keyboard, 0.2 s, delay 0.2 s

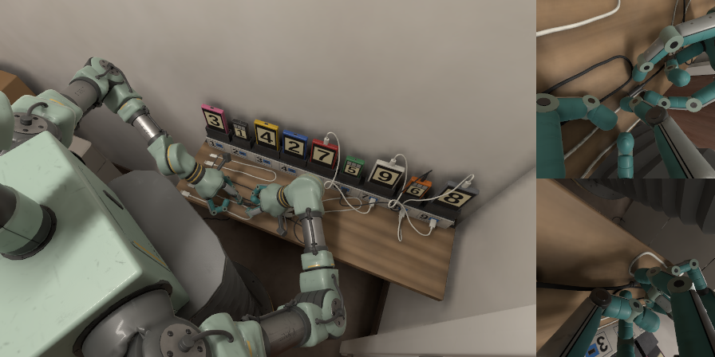R -84 893 390, -60 78 18, -74 -63 22, 31, tips 0 28 102, 19 11 147, -18 10 146. L -136 890 406, 65 73 -20, 70 -68 -21, 10, tips 0 0 147, 16 -10 108, -17 -10 109. Base. Camera 1705, -4 88 48, 100 5 0

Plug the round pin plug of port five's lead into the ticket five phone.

R> x31 index -6 -4 -4 middle 6 -4 -4 L> x1
